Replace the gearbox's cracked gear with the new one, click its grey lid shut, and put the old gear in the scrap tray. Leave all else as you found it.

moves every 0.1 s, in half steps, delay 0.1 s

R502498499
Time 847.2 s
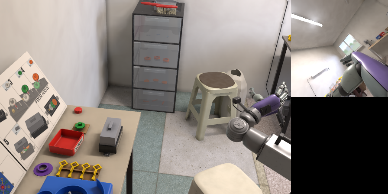C531 R618643517522490597590463475093t515490622i521603619m504605623r487605619l472601598e603666460

B503501500
B511502501
R498500501 B521505502
B532508503
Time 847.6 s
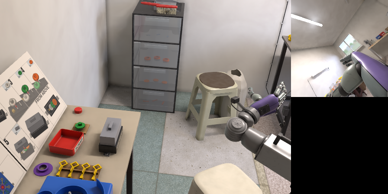C531 R616643517522490597590463476093t515490622i521603619m504605623r487605619l472602598e602666460

B542510504
B550512506
B557513506
B563515506
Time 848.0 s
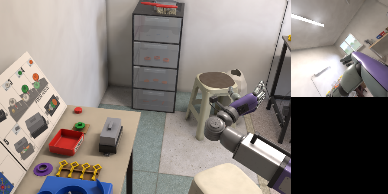C531 R595643517521490597590463477093t515490622i521603619m504605623r487605619l472602598e584666460

B567516507
B568516507
B568516507
B566516507
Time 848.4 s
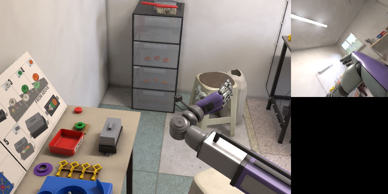C531 R564643518519490598590463479093t515490622i521603619m504605623r487605619l472602598e555666460

B563515507
B556513506
B549512505
B541510504
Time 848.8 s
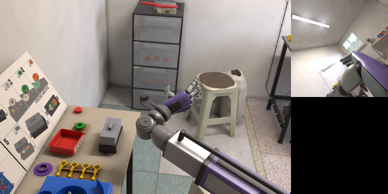C531 R536643517517490598591463480093t515490622i521603619m504605623r487605619l472602598e527666460

B530507503
B520504502
B509502501
hold
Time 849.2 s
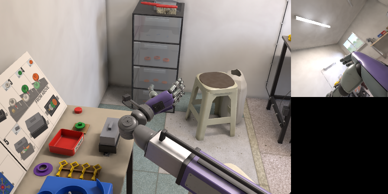C531 R523643517516490598591463481093t515490622i521603619m504605623r487605619l472602598e512666459

hold
hold
R500500500
hold
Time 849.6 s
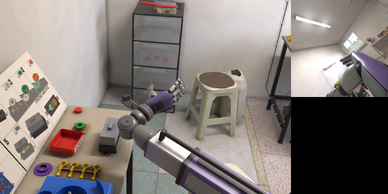C531 R523643517516490598591463481093t515490622i521603619m504605623r487605619l472602598e511666459

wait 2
Ri498500500m500487501r500495501l500499500
Ri496500500m500463495r500474502l501486506
Ri495500500m501442477r501442487l504458504
Rm502450467r503438465l508441486
Rm502471471r504459462l509450468
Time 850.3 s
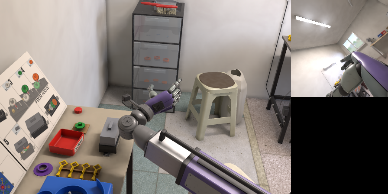C531 R523643517516490598591463481080t515490622i517603619m504566617r487574621l473583605e512666459

Rr503484472l506474471
Rm501497493l503493486
Rr500499495
R500498500r500499498l502499497
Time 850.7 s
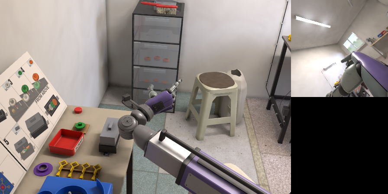C531 R523643517516490598591463481065t515490622i516603619m506537588r491532581l481533575e512666459

R497492502504496499500r500499498
R492480506509490499500
R485466510515482497500l501500499
R476452514523472494500r500500499
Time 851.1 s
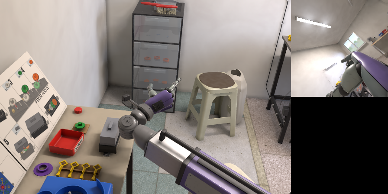C531 R522642517514487598591463483065t515490622i516603619m507537587r491531579l482532572e512666459

R464442515529462492500
R453434513532454490500
R441428507532446487500
R431428499532438483500
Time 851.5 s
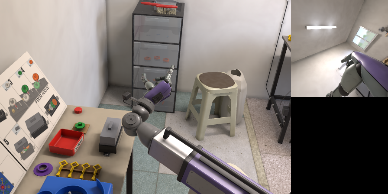C531 R514630520490470595592460497065t515490622i516603619m507537587r492531578l482532571e515664460

R423436491528432481500
R415450484522428475500
R411468477513426469500
R410490473504426463500
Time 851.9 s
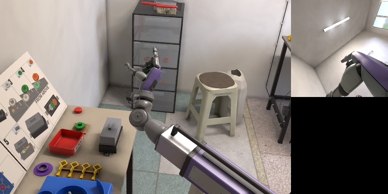C531 R497617519447458574580447527065t515490622i516603619m507537587r492531578l482532571e522661461

R418514470491430460500
R430540473481436455500
R445564477470444453500
R463582482461456451500
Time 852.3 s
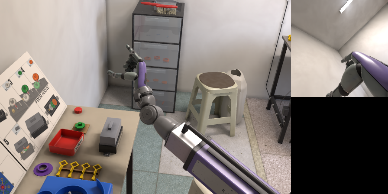C531 R479619512411479540543433560065t515490622i516603619m507537587r492531578l482532571e530658462

R477598482451466451500
R492606481445476453500
R509606484445488456500
R525602490445498460500
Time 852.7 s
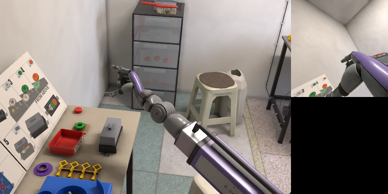C531 R473639508403517517506448586065t515490622i516603619m507537587r492531578l482532571e538656461

R536594492449506462500
R543580495455512468500
R547566497461516471500
R543554499468516476500
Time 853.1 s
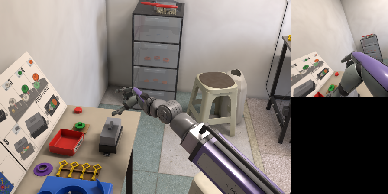C531 R479659506411544508500481598065t515490622i516603619m507537587r492531578l482532571e543654458

R539540500475516481500
R529528499484512487500
R516514499491506491500
R506506501497502495500
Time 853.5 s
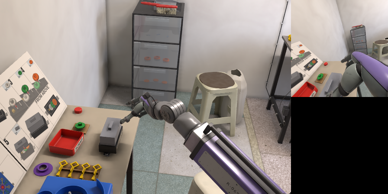C531 R487669505418556508509499600065t515490622i516603619m507537587r492531578l482532571e545653457

hold
R500498500
hold
hold
hold
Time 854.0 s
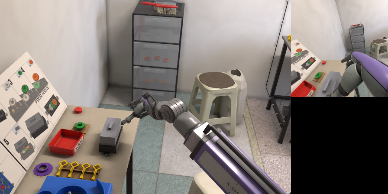C531 R488670505419558508510500600065t515490622i516603619m507537587r492531578l482532571e545652457

R491508494501500502500t500502500i500498501
R479518488t500506500i500495501
R461534483t500509500i499493502
R449542482500502500500t500510500i499492502
R452542490t500510500
